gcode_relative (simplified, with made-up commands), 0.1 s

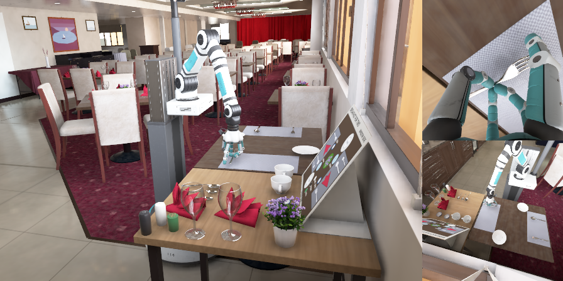R 409 -282 31, -1 0 -100, 100 3 -1, 5, tips 0 -10 133, 89 -29 145, 6 8 133, -7 10 133, -89 -29 145. Base. Camera 791 -1939 659, -28 91 -30, 96 28 -4

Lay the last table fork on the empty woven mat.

G91 G1 X0.4 Y0.8 Z-5.9 A0.2 B-0.1 C0.2 S0.0
